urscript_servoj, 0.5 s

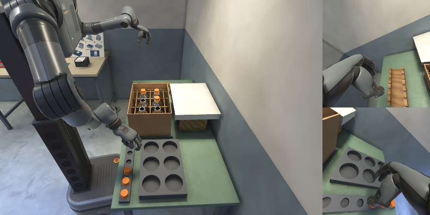R joints 24 63 -104 108 -16 -70 144, 309 -264 154, 0 1 -100, 83 -55 0, 56, tips 17 10 124, 27 83 125, 6 83 124, -13 40 67. L joints -11 50 0 129 23 -80 50, 479 401 452, 1 0 -100, -90 -43 -1, 44, tips 17 -16 124, 26 -77 124, 6 -77 125, -13 -40 66. Torso joints 912. Base. Camera 332 -850 832, 17 77 -61, 98 -21 1
servoj([0.4260, 1.0913, -1.8210, 1.8910, -0.2783, -1.2251, 2.5196]) # right
rq_move(106) # right
set_thumb([0.017, 0.010, 0.124]) # right
set_index([0.027, 0.083, 0.125]) # right
set_middle([0.006, 0.083, 0.124]) # right
set_ring([-0.013, 0.040, 0.067]) # right
servoj([-0.1969, 0.8792, 0.0081, 2.2459, 0.4005, -1.4019, 0.8801]) # left
rq_move(138) # left
set_thumb([0.017, -0.016, 0.124]) # left
set_index([0.026, -0.077, 0.124]) # left
set_middle([0.006, -0.077, 0.125]) # left
set_ring([-0.013, -0.040, 0.066]) # left
set_torso([0.912])
set_base([0.000, 0.000, 0.0000])

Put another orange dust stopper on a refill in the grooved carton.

servoj([0.3095, 1.0890, -1.8351, 1.6545, -0.3873, -1.0764, 2.7292]) # right
rq_move(105) # right
set_middle([0.006, 0.084, 0.124]) # right
servoj([-0.1958, 0.8796, 0.0082, 2.2445, 0.4014, -1.4020, 0.8795]) # left
rq_move(136) # left
set_index([0.027, -0.077, 0.124]) # left
set_middle([0.006, -0.078, 0.124]) # left
